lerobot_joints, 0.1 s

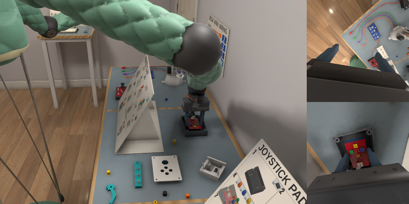R joints 53 61 -90 93 -112 59 -12, 670 -471 831, 0 0 -100, -76 64 0, 53. L joints 45 18 -24 82 33 -115 22, 906 236 1119, 2 1 -100, 0 -100 -1, 110. Torso joints 935. Base. Camera -167 -1056 1503, 61 62 -49, 71 -70 0
{"right_j1.pos": 53.2, "right_j2.pos": 61.4, "right_j3.pos": -89.7, "right_j4.pos": 93.3, "right_j5.pos": -112.2, "right_j6.pos": 59.4, "right_j7.pos": -11.8, "right_grip.pos": 48, "left_j1.pos": 44.5, "left_j2.pos": 18.2, "left_j3.pos": -24.4, "left_j4.pos": 82.2, "left_j5.pos": 32.6, "left_j6.pos": -115.4, "left_j7.pos": 22.3, "left_grip.pos": 100, "t1.pos": 935.0, "forward.pos": 0.0, "left.pos": 0.0, "turn_left.pos": 0.0}

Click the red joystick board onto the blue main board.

{"right_j1.pos": 52.9, "right_j2.pos": 61.1, "right_j3.pos": -89.7, "right_j4.pos": 92.7, "right_j5.pos": -112.3, "right_j6.pos": 59.1, "right_j7.pos": -11.9, "right_grip.pos": 40, "left_j1.pos": 44.5, "left_j2.pos": 18.2, "left_j3.pos": -24.4, "left_j4.pos": 82.1, "left_j5.pos": 32.6, "left_j6.pos": -115.4, "left_j7.pos": 22.3, "left_grip.pos": 100, "t1.pos": 935.0, "forward.pos": 0.0, "left.pos": 0.0, "turn_left.pos": 0.0}
